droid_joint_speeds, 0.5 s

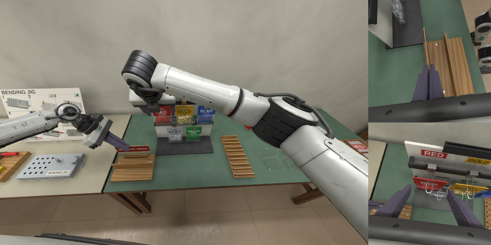R joints 84 -11 -75 75 -130 95 70, 527 149 1033, 51 8 -86, 16 -99 0, 87. L joints 64 73 -81 93 -68 61 -72, 449 320 861, 9 -51 -86, -99 -17 0, 2. Torso joints 386. Base. Head 7 45. Camera 151 10 1358, 71 8 -70, 12 -99 0

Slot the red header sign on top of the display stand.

[-0.04, 0.59, 0.01, 0.84, 0.14, 0.17, 0.19, 0.32, 0.35, -0.07, 0.19, 0.23, -0.05, 0.36, 0.52, 0.97, -0.002, 0.000, 0.000, 0.000, 0.00, 0.00]
